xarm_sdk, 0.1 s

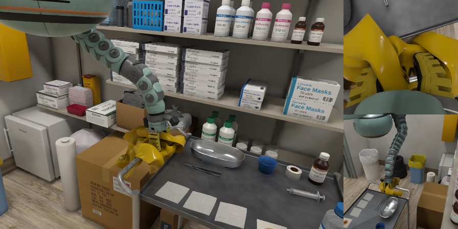R -17 -315 914, -18 -14 -97, -60 80 0, 41. Camera -709 -81 1348, 86 -33 -39, -33 -94 6
arm.set_servo_cartesian([-16.7, -315.4, 913.9, -179.9, -13.4, -143.2])
arm.set_gripper_position(399)

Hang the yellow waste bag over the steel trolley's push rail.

arm.set_servo_cartesian([-17.2, -315.0, 914.4, -179.8, -13.5, -143.2])
arm.set_gripper_position(385)
